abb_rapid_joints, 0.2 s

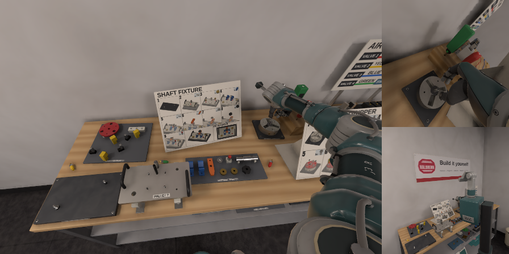R joints 65 66 -79 60 45 -70 90, 536 -644 108, 1 -5 -100, 10 -99 5, 24, tips 15 27 124, 23 66 125, 7 66 125, -10 40 65, -22 39 60. Torso joints 825. Base. Head -20 47. Camera 128 -34 666, 64 -23 -73, -34 -94 0
MoveAbsJ [65.1,66.3,-78.6,59.7,45.4,-70.1,90.4], vmax, fine, tool0;
g_MoveTo 24.4;
Set_thumb [15.3,26.9,124.1];
Set_index [23.5,66.4,125.4];
Set_middle [6.7,66.1,124.8];
Set_ring [-9.5,39.9,65.4];
Set_little [-21.5,39.2,59.6];
Set_torso [824.8];
Set_base [0.0,0.0,0.0];
Set_head [-20.0,47.0];

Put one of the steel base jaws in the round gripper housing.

MoveAbsJ [65.4,66.3,-78.4,59.7,45.5,-70.5,89.9], vmax, fine, tool0;
g_MoveTo 24.7;
Set_thumb [15.4,27.0,124.1];
Set_index [23.5,66.5,125.4];
Set_middle [6.8,66.0,124.7];
Set_ring [-9.5,40.1,65.6];
Set_little [-21.4,39.2,59.7];
